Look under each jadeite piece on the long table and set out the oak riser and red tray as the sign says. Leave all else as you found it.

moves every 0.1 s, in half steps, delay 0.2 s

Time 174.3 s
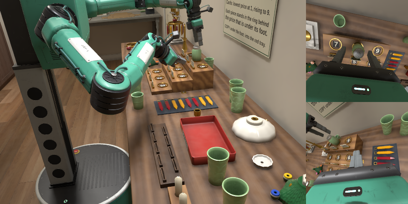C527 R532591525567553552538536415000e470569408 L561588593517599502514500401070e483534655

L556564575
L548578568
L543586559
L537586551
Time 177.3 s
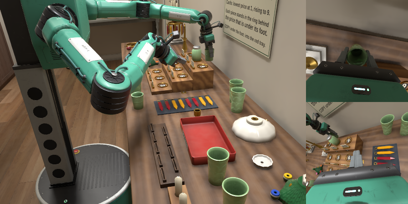C527 R533591525567553552538536415000e470569408 L580612619517598503514500401053e485548651

L462406465484500507500
L450412454479500510500
L440418441475500511500
L430434431472500514500
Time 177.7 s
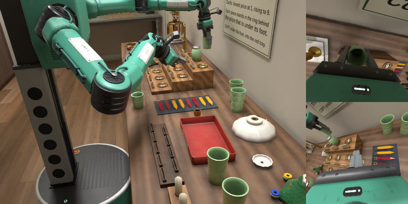C527 R533591525567553552538536415000e470569408 L575593613514599494514492401053e483540656

L422448423472500514500
L418468421472500514500
L415482416470500513500
L413494414469500514500
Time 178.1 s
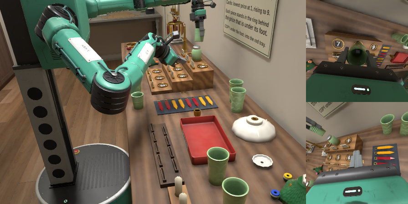C527 R533591525567553552538536415000e470569408 L560580598505597475516474405053e480537661

L412496413470502513500
L412498416472500514500e490534510
L412498416472500514500e490530510
L413496414470500513500e492536506
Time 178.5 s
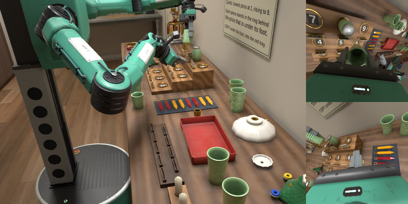C527 R533591525567553552538536415000e470569408 L543579581497590456518457411053e477543665

L413496414470500513500
L413494414472500514500
L415496418473500513500
L429496433476500510500
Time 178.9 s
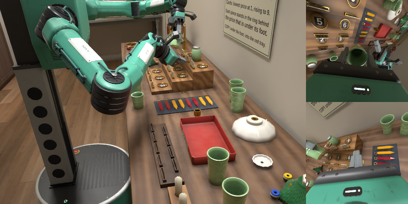C527 R533591525567553552538536415000e470569408 L526578563489579439523442422053e475550667

L445498448480500509500
L469498472
L487498490
hold
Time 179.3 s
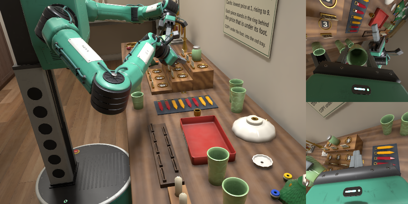C527 R533591525567553552538536415000e470569408 L513578550484568428527433431053e473557666

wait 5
L499500501
hold
hold
hold
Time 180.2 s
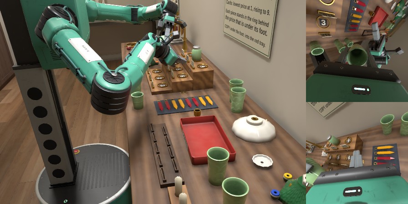C527 R533591525567553552538536415000e470569408 L512578549484568428527433431053e474558666

B500497498
B499489492
B497477484
B495465476
L497496489 B493454469
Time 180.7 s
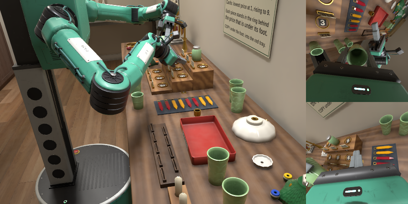C527 R533591523568553551537535414000e469569405 L513578547483567428527433431053e475558664

B491446462
B490440458
B489436455
B489434454
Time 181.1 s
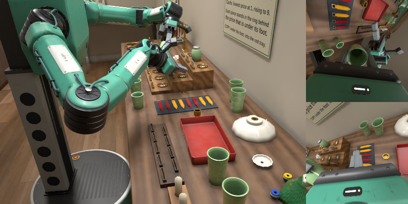C527 R530591492572553545529536411000e456569380 L512578517477567430521433429053e485558637

B489434453
B490438456
B491442459
B492450464
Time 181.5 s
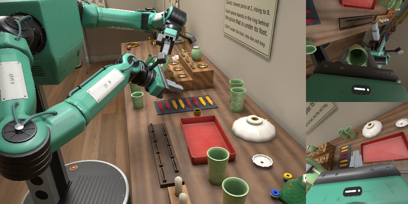C527 R520591445577553535518536408000e433569345 L506578473468568434511433427053e495558596

B493460471
L499498507499500501500 B495471479
B498483488
L501498507
